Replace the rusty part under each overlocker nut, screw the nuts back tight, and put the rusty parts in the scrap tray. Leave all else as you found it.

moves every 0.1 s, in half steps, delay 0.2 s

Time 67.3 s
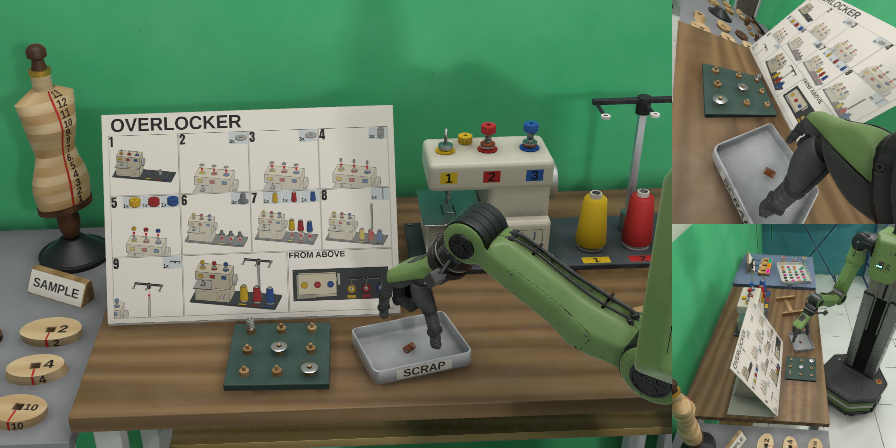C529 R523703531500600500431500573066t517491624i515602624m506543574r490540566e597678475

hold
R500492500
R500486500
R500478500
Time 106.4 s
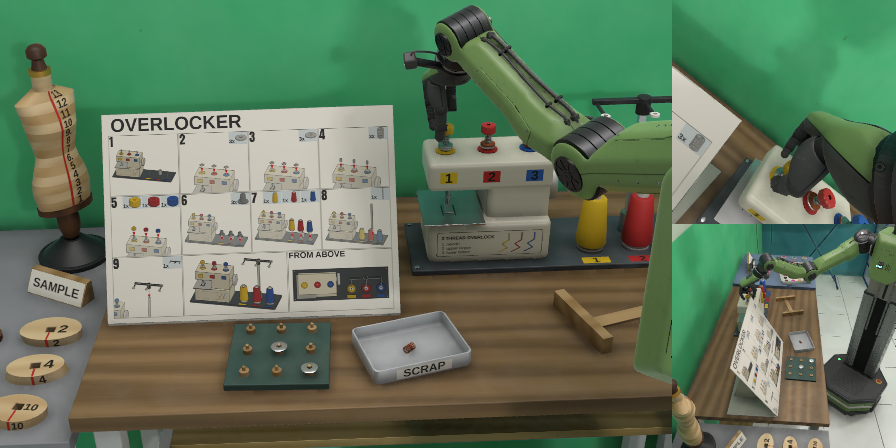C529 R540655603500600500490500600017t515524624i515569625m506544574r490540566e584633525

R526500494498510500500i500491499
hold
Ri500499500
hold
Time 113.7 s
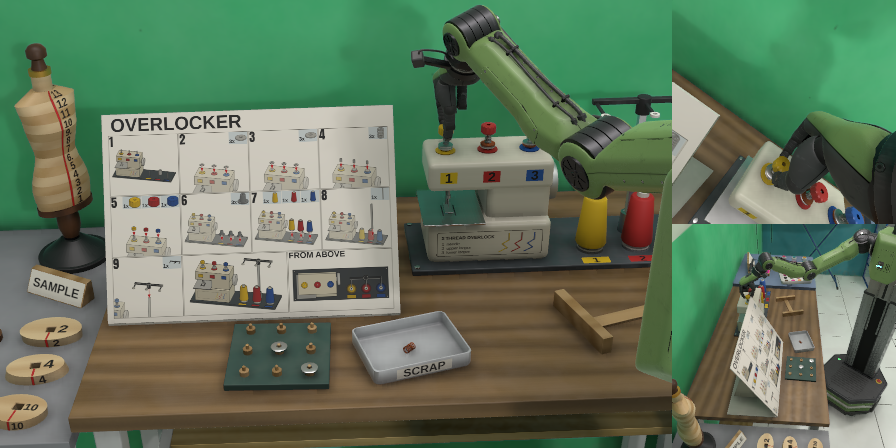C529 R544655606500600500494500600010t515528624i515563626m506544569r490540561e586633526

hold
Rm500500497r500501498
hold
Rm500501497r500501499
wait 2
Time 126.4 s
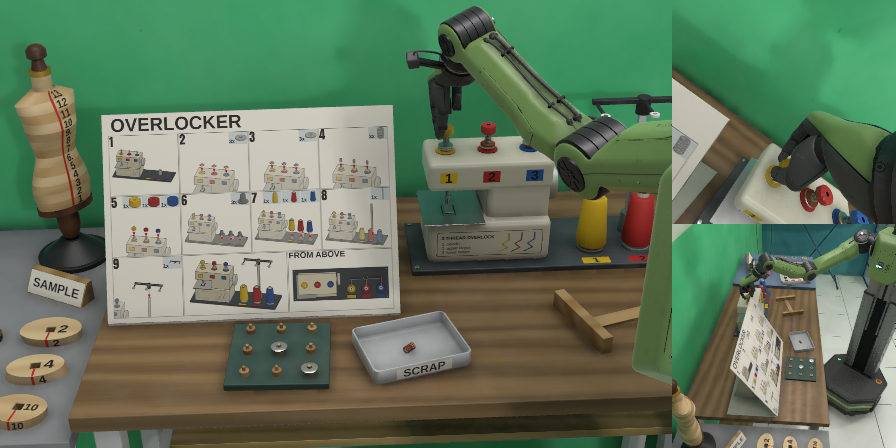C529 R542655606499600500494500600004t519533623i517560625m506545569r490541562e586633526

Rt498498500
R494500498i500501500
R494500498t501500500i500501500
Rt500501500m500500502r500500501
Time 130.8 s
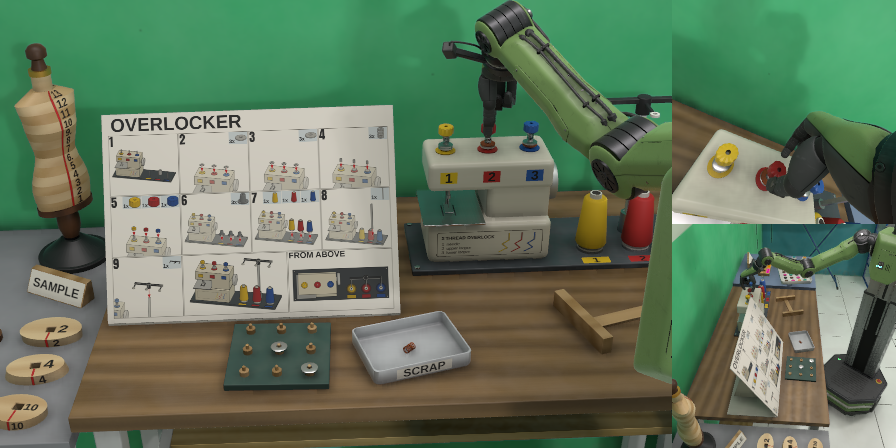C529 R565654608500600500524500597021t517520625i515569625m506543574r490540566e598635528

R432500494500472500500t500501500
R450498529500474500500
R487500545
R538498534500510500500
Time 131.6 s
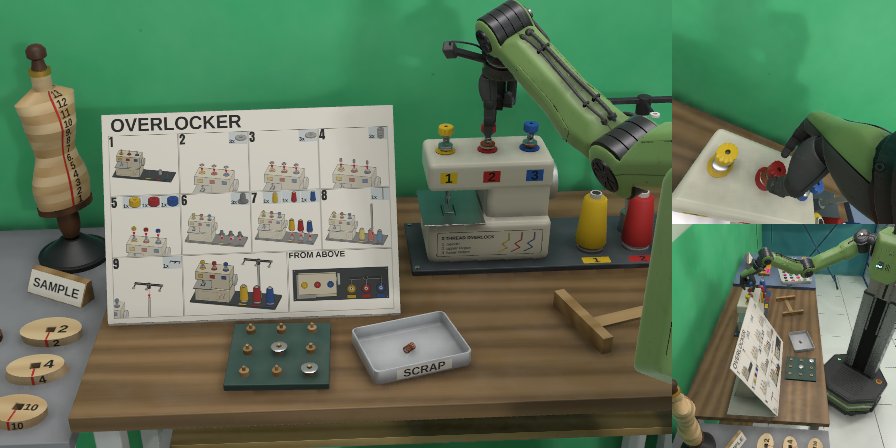C529 R565654608500600500524500597021t517520625i515569625m506543574r490540566e598635528

R434502494500472500500t500501500
R450498529500474500500
R487500545
R538498534500510500500t500499500
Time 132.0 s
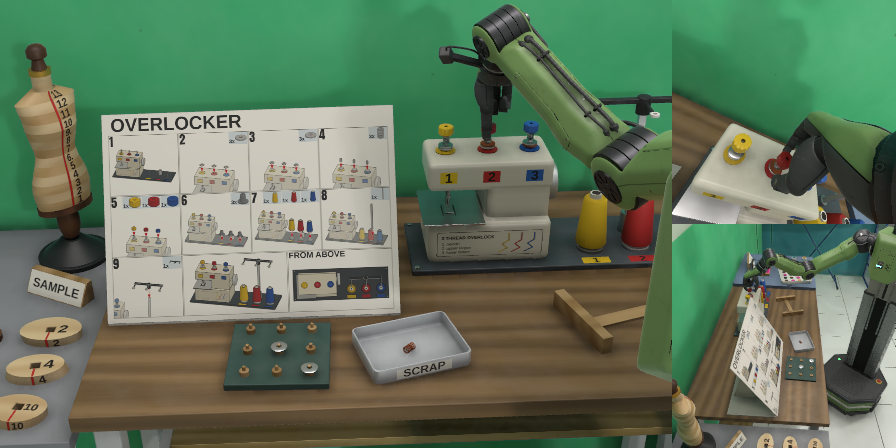C529 R559655604500600500516500599018t515525624i514573626m506543574r490540566e598638526

R566500504500526500500
R550500469500526500500
R513500453t496507499
R462502466500490500500
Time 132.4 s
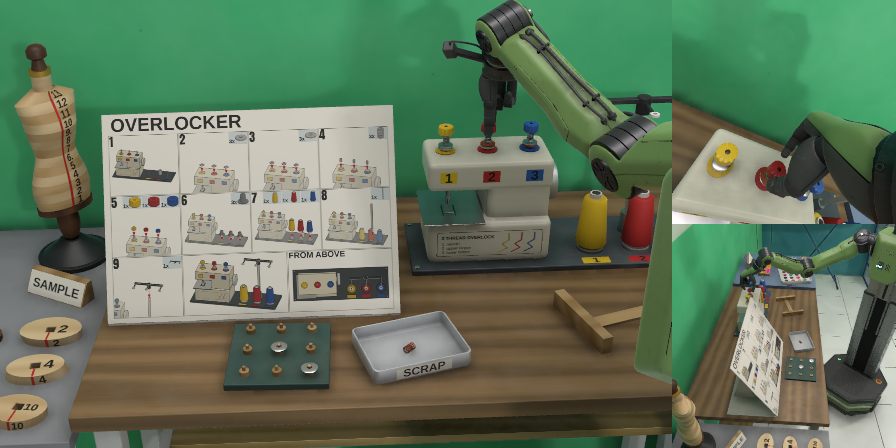C529 R565654608500600500524500597021t517520625i515569625m506543574r490540566e598635528

R434500494500472500500t500501500
R450498529500474500500
R487502545500488500500
R536498534500510500500
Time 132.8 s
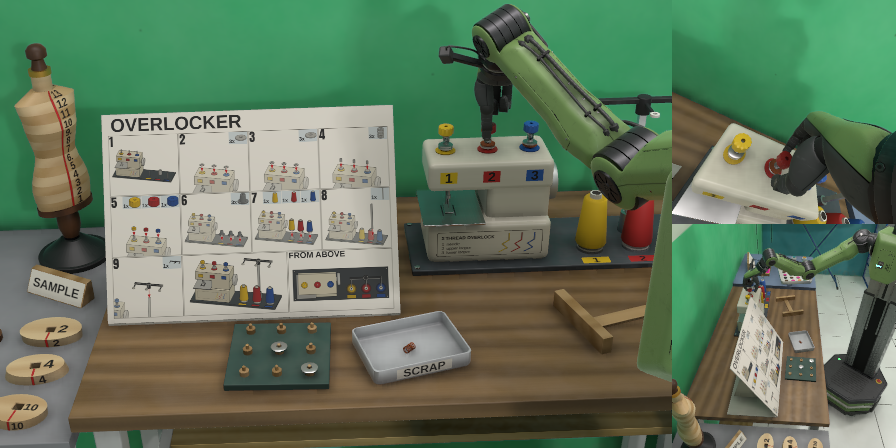C529 R559654604500600500516500599019t515525624i514574626m506543574r490540566e598638526

R566498506500526500500
R550498471502526500500
R513500453t496507499
R462502464500490500500
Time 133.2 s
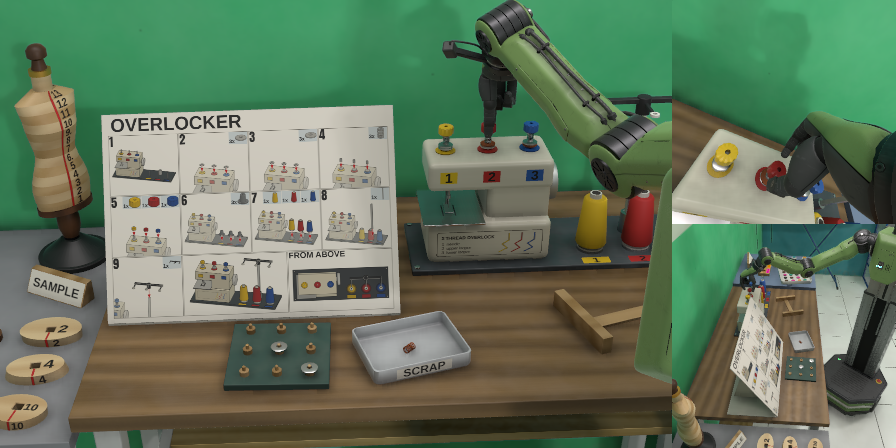C529 R565654608500600500524500597021t517520625i515569625m506543574r490540566e597635528

R434500494498472500500t500501500
R450500531498474500500
R485502545500488500500i502492499
R536498532500510500500
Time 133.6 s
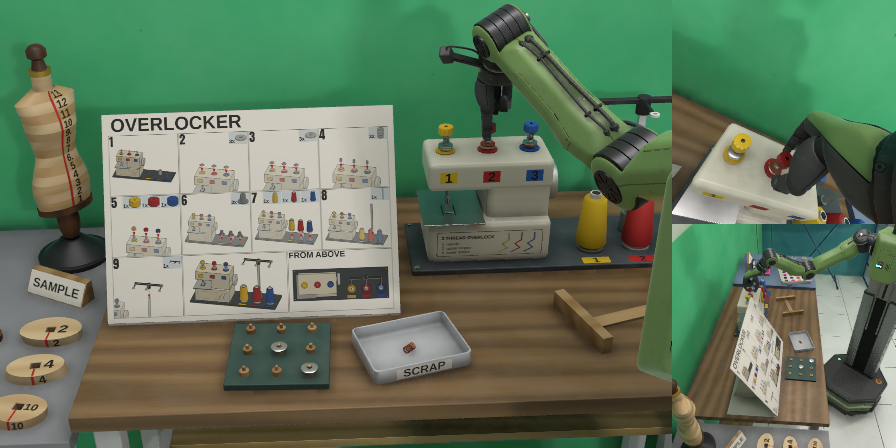C529 R559654604500600500516500599019t515525624i514574626m506543574r490540566e598638526

R566498504500526500500i500499500
R550498471502526500500
R513500455t496506499i499501500
R462502466500490500500
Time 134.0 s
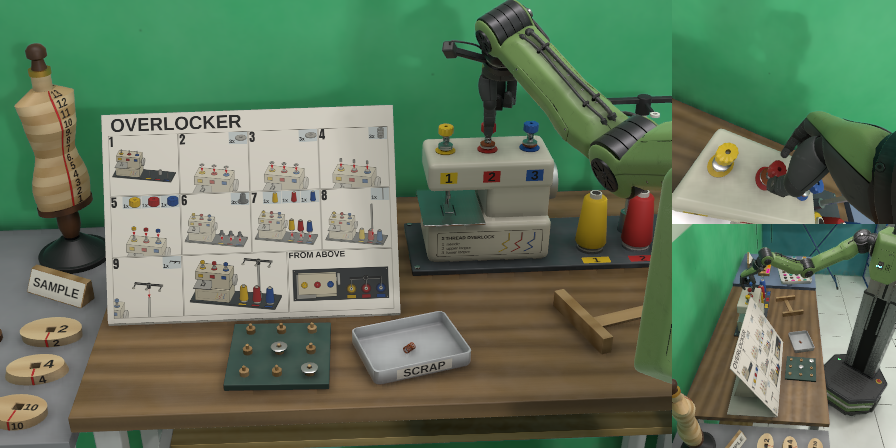C529 R565654608500600500524500597021t517520625i515569625m506543574r490540566e597635528

R434502494498472500500t500501500
R450500529498474500500
R487500545500488500500i502492500
R538498534502510500500
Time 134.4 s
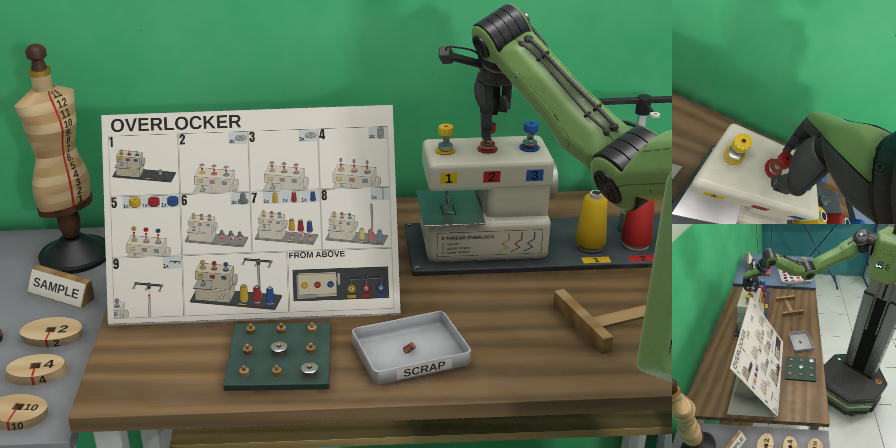C529 R559655604500600500516500599019t515525624i514574626m506543574r490540566e597638526

R568498508500526500500i500499500
R556500495500522500500
Rt495507499
R504502502500502500500t498506499
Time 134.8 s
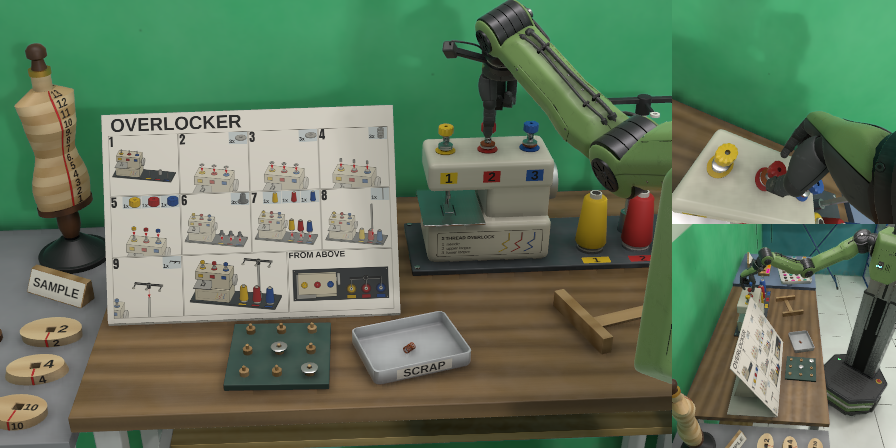C529 R565654609500600500524500597022t517519625i515569626m506543574r490540566e598635528

Rt500501499
R498498494
R495498474500502500500
R487500455
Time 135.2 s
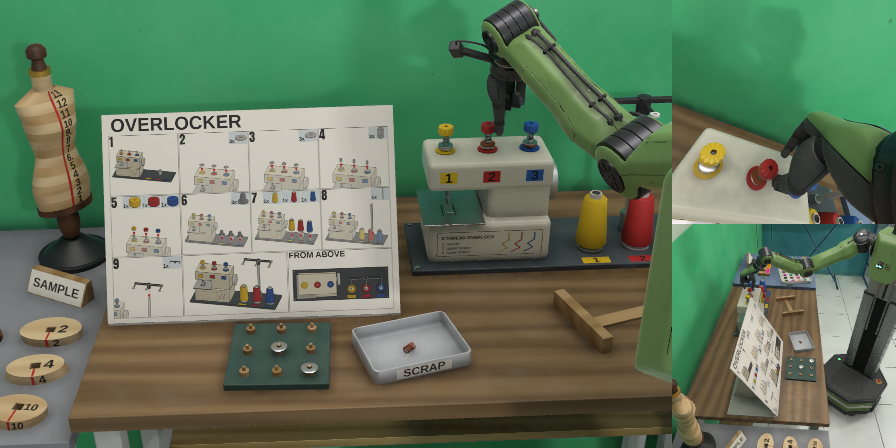C529 R567655609500600500526500597016t514525624i515569625m506543574r490540566e600635528

R458500468500486500500
R436500496500472500500
R450498531500474500500
R485500547i501493499
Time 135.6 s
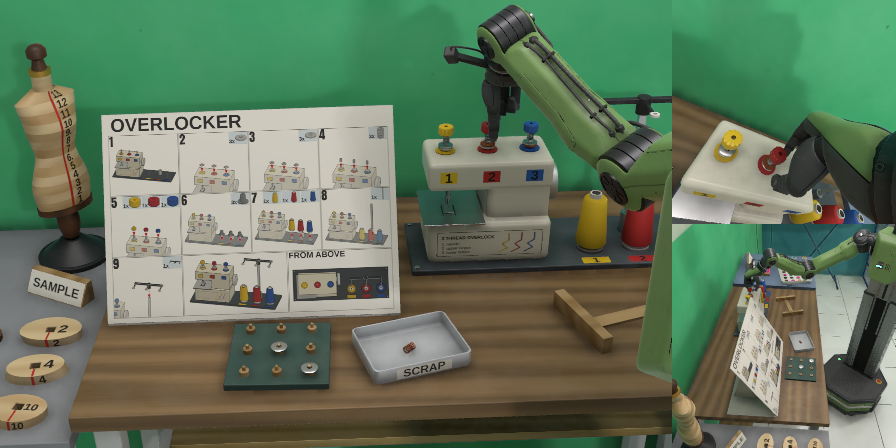C529 R562654603500600500520500598019t515525624i514574626m506543574r490540566e600638526

R536498534500510500500
R566500504500526500500i500499500
R550500469500526500500t497502500
R515500455t494507500
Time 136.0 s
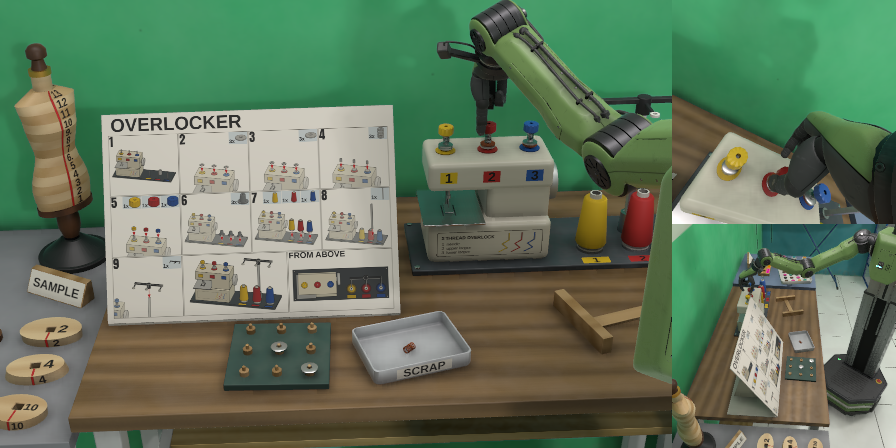C529 R561654609500600500517500598021t520520625i515569625m506543574r490540566e595634528

R464502466500490500500
R434500494500472500500t500501500
R450498529500474500500
R487500545500488500500t501499500i501493499
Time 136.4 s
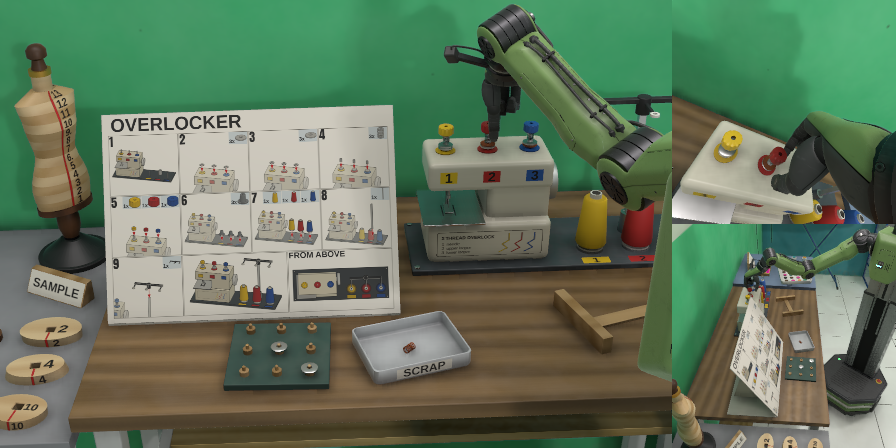C529 R562654603500600500521500598019t514525625i514574626m506543574r490540566e599638526

R538500534500510500500
R566500506500526500500i500499500
R550500471500526500500
R513500453t495508499
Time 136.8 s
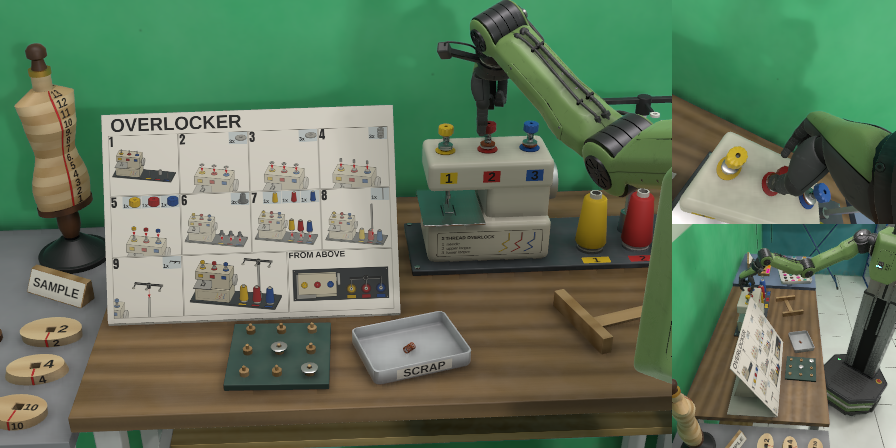C529 R562654609500600500517500598021t520520625i515569625m506543574r490540566e595634528

R464502466500490500500t498504499
R434500494500472500500
R450498529500474500500t501500500
R487500545t500499500i501493499
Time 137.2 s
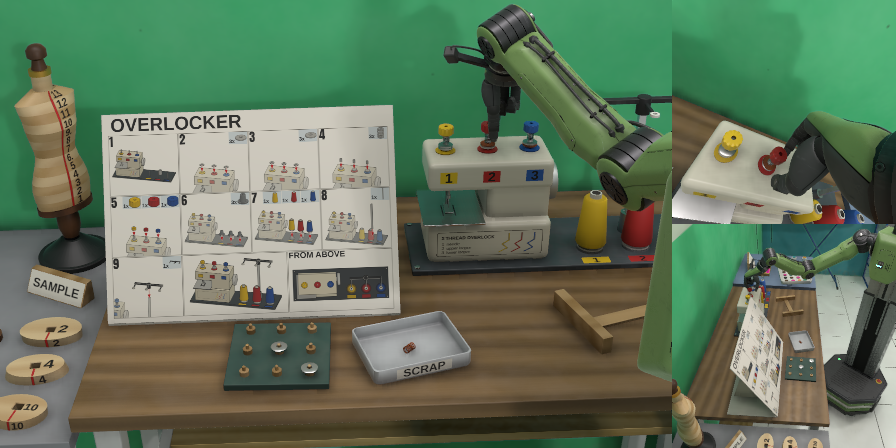C529 R562654603500600500521500598019t515525624i514574626m506543574r490540566e599638526

R538498534500510500500
R566500506500526500500i500499500
R550500471502526500500
R513500453t496508499
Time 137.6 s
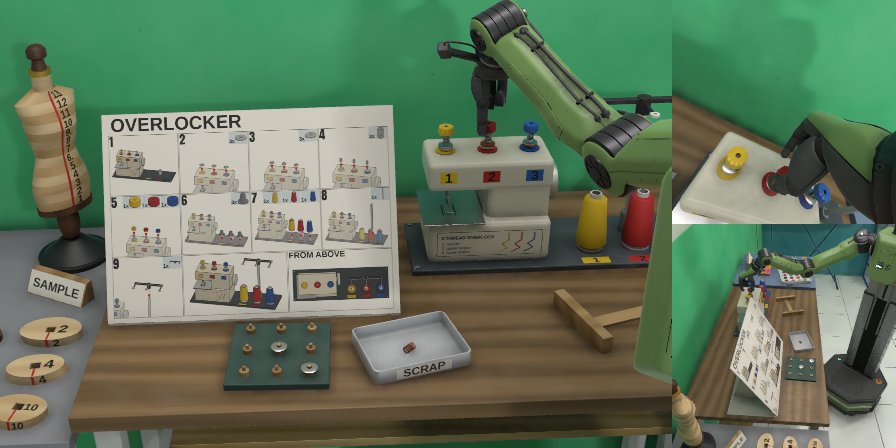C529 R561654609500600500517500598021t519520625i515569625m506543574r490540566e595634528

R462502466500490500500t499504500
R434500494498472500500t500501500
R450498529498474500500
R487500545500488500500
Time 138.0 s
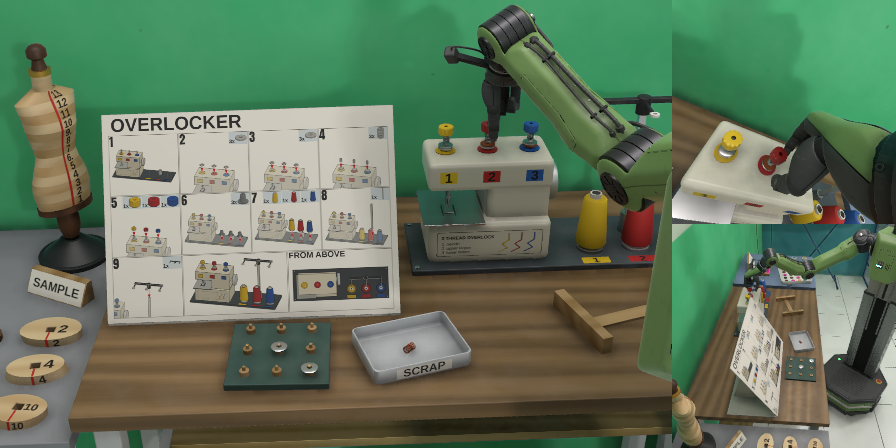C529 R562654603500600500521500598019t515525624i514574626m506543574r490540566e600639526

R538498534500510500500
R566500504500526500500
R550500471502526500500
R513500455t495507499
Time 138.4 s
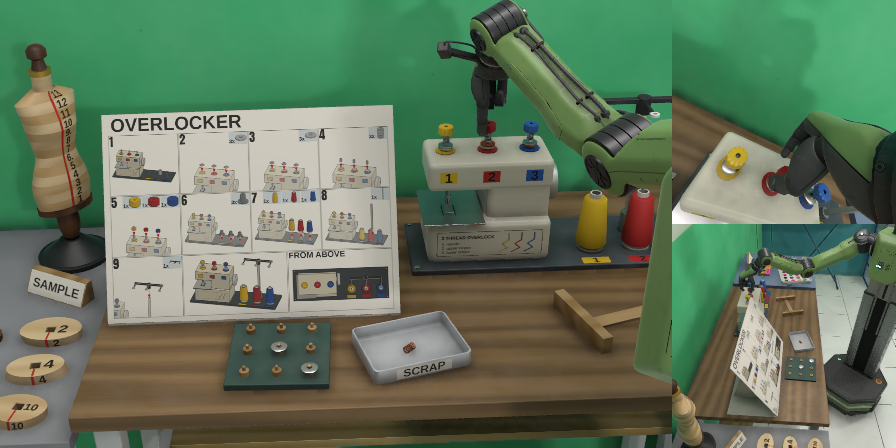C529 R562654609500600499518501598022t520520625i515569626m506543574r490540566e595634528

R462502466500490500500
R434500492498472498500t500501500
R450498529500474500500i500499500
R487502545500488500500i501493499
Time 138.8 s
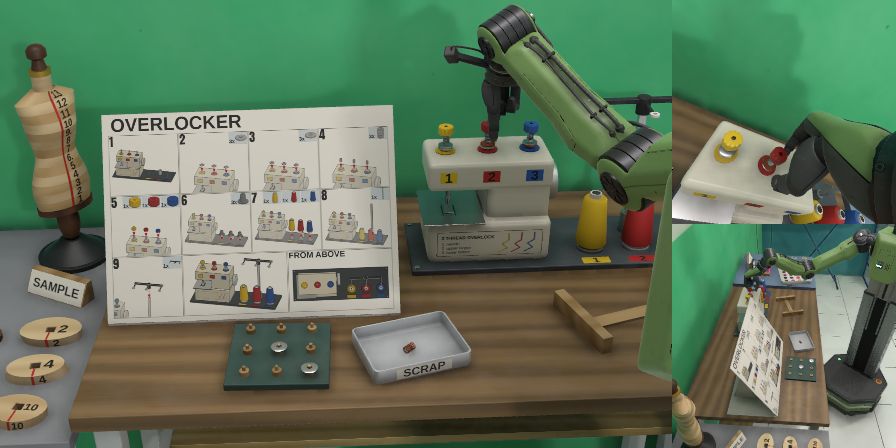C529 R562654603500600500521500598019t514525624i514574626m506543574r490540566e600638526

R538500534500510500500
R566498504500526500500i500499500
R550498471500526500500
R513500455t495507499
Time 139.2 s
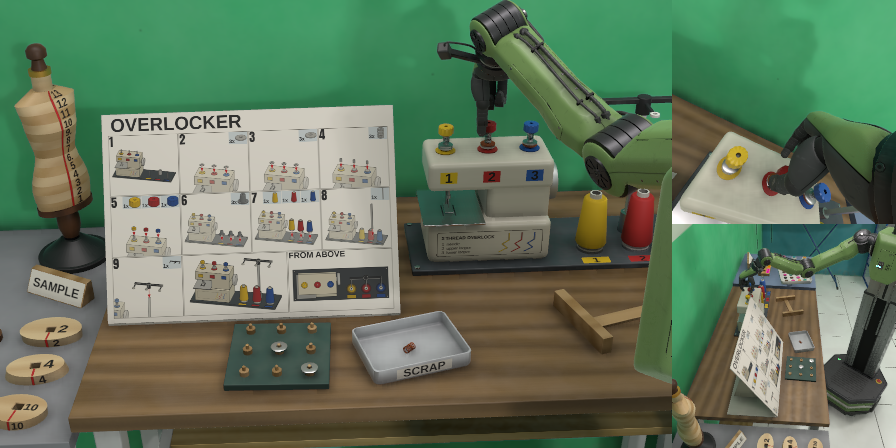C529 R561654609500600500517500598021t520520625i515569625m506543574r490540566e595634528

R462502466500490500500
R434502494500472500500t500501500
R450498529500474500500
R487500545i501493499
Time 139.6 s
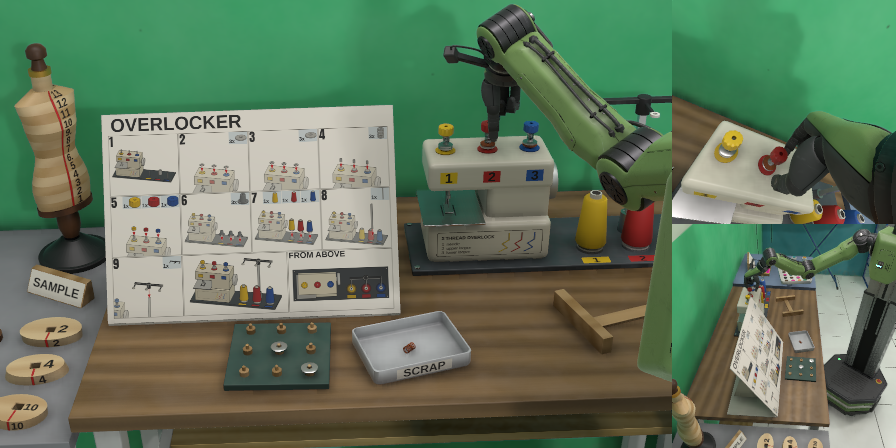C529 R562654603500600500521500598019t514525624i514575626m506543574r490540566e599638526

R538498534500510500500i500498499
R568500508500526500500
R554500497502522500500
R526500501502510500500
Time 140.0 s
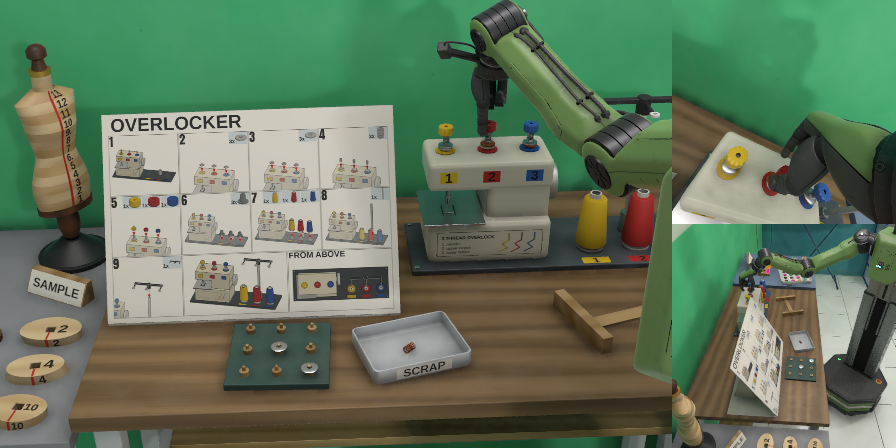C529 R562654609500600500517500598022t518519625i515569625m506543574r490540566e595634528

Rt500505499
hold
hold
hold
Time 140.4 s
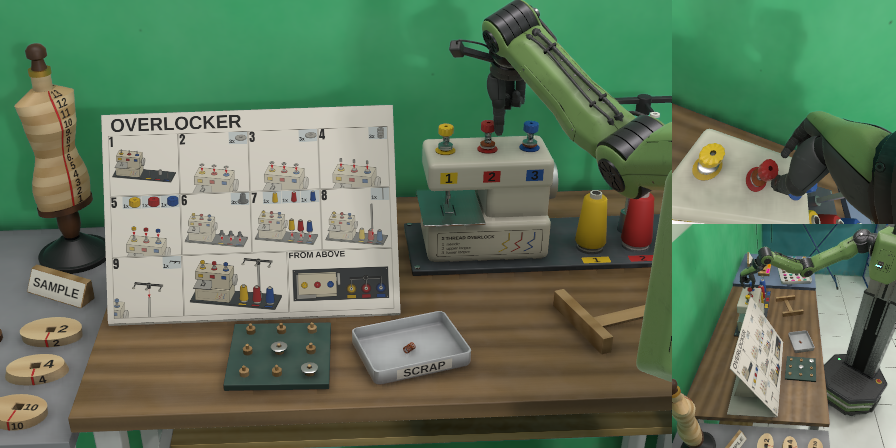C529 R567654609500600500525500597016t514525624i515569625m506543574r490540566e599635528

hold
Rt502501500
hold
hold
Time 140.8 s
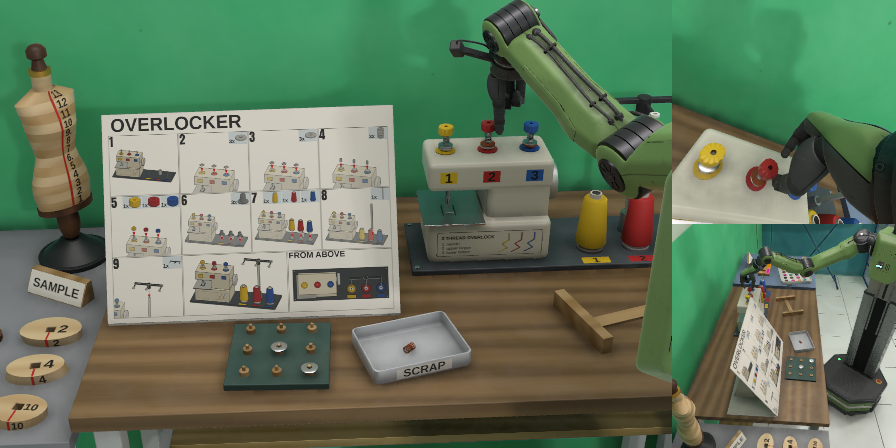C529 R567654609500600500525500597015t514526624i515569625m506543574r490540566e600635528

R500500498t503500500
hold
hold
hold
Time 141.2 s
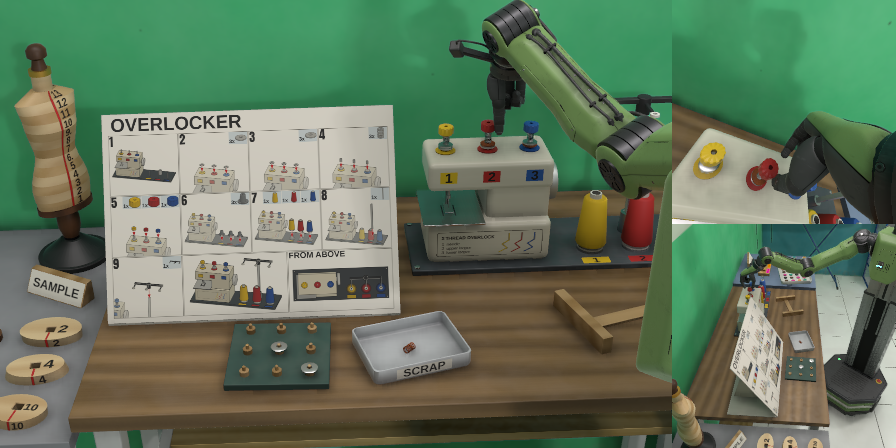C529 R567654609500600500525500597016t514525624i515569625m506543574r490540566e600635528

Rt502500500
hold
hold
hold
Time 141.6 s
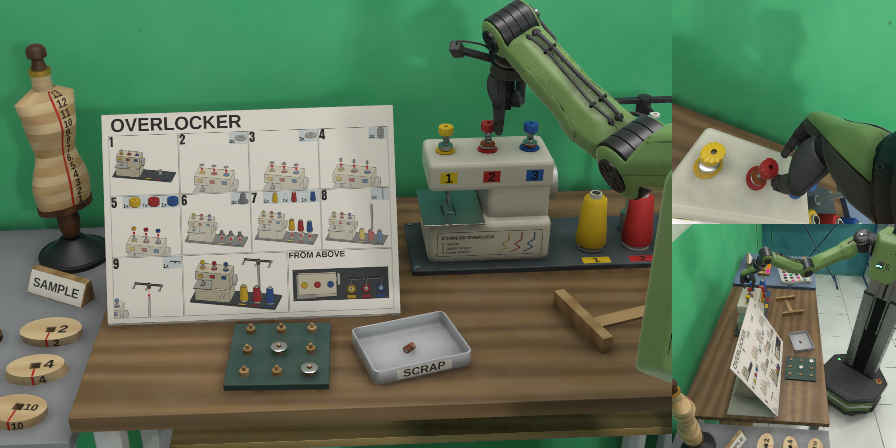C529 R567654609500600500525500597016t515525624i515569625m506543574r490540566e600635528

hold
R493500474500504500500
R485500451
R458500462500488500500
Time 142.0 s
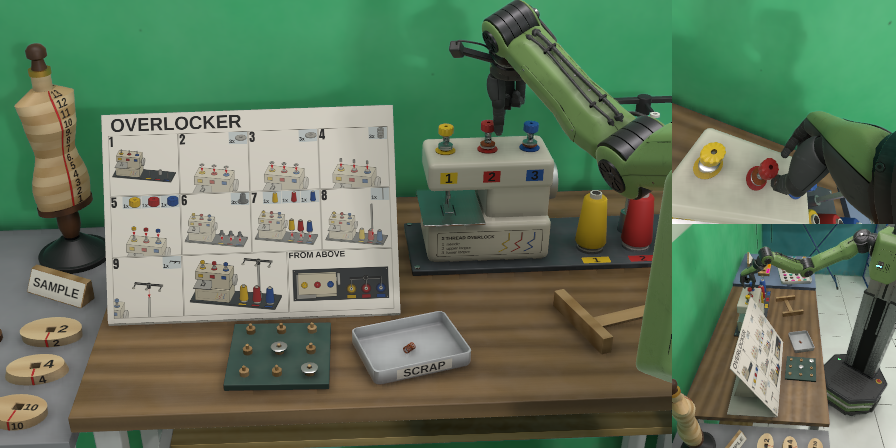C529 R567654609500600500525500597017t515524624i515569625m506543574r490540566e600635528

R436498494500472500500t499500500
R450500531498474500500
R487502547i501492499
R536498534500510500500
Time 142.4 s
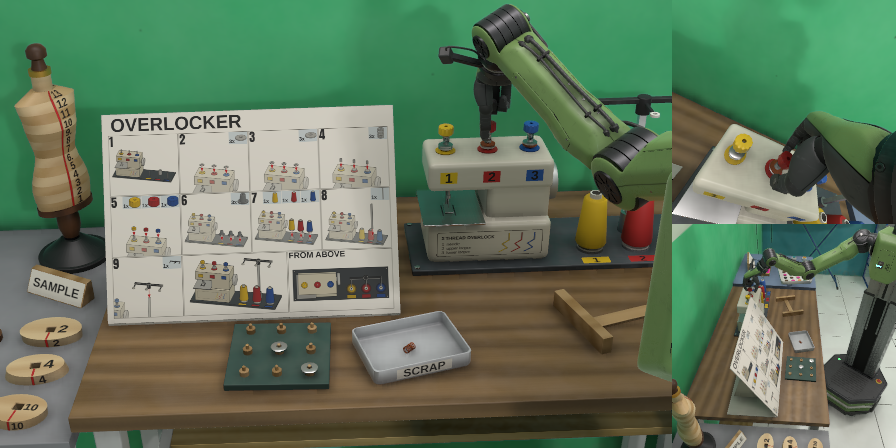C529 R559654604500600501515499599018t516525624i515573625m506543574r490540566e597638526

R566498506502526502500i500499500
R550500471502526500500
R513500453t496507499
R462502466500490500500t499503500
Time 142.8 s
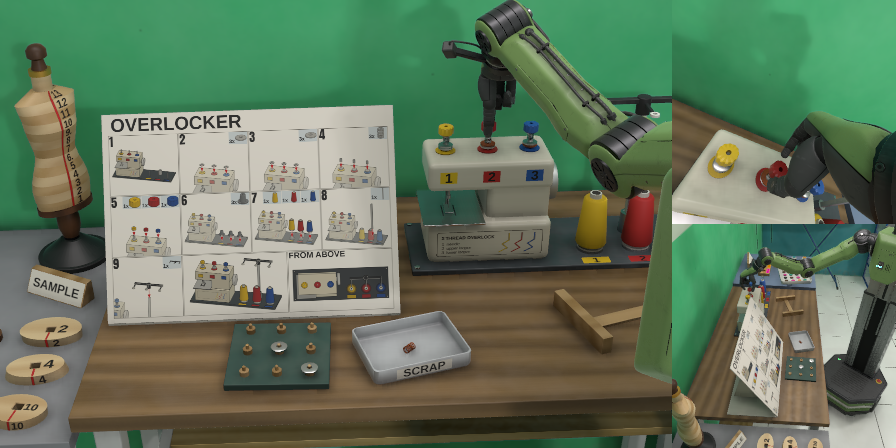C529 R565654608500600500523500597021t516520625i515569625m506543574r490540566e597635528

R434500494498474500500
R450500529498474500500
R487500545
R538498534502510500500
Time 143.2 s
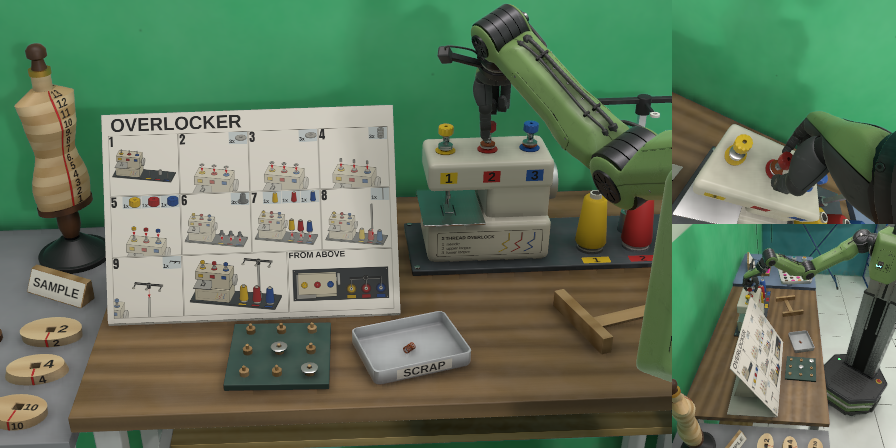C529 R558654604500600500515500599018t515525624i515572626m506543574r490540566e597638526

R566498506502526500500
R550500471500526500500
R513502455t497507499
R462504466500490500500
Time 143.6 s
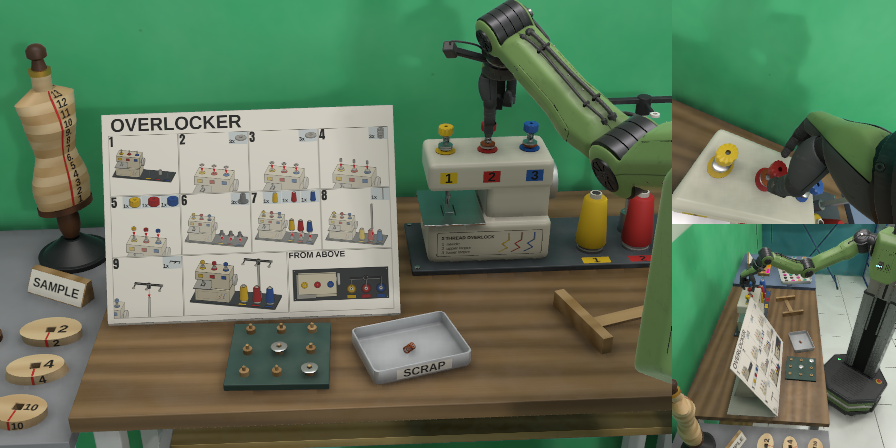C529 R565654608500600500523500597021t516520625i515569625m506543574r490540566e597635528

R434500492500472500500
R451496517500476500500t501500500
R487496525500490500500
R519494517500506500500
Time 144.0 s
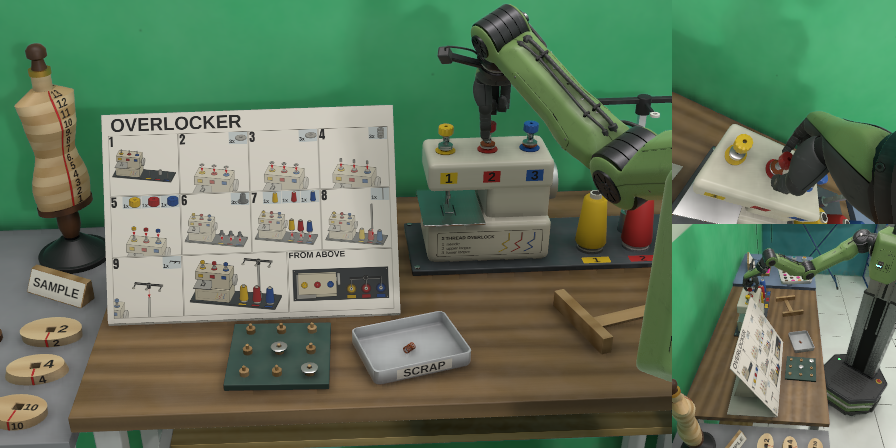C529 R558654604500600500515500599018t515525624i515572626m506543574r490540566e597638526

R532494502500512500500
R522496495500510500500
hold
hold
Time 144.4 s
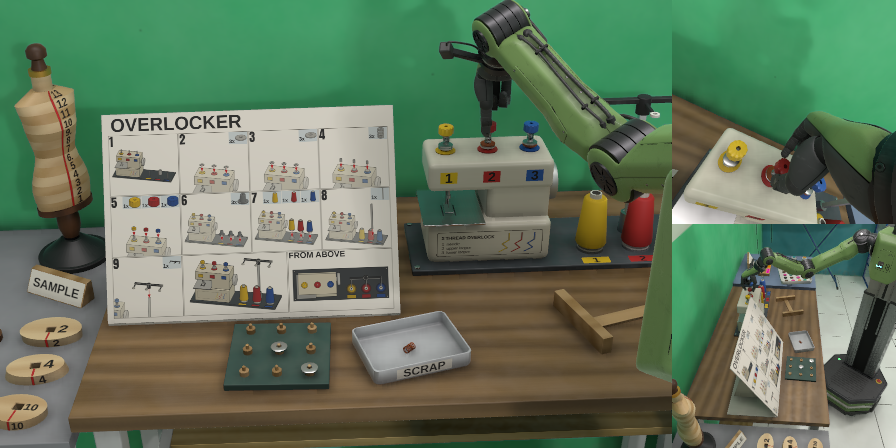C529 R562654606500600500518500598016t515525625i515569625m506543574r490540566e597636527

hold
hold
hold
hold
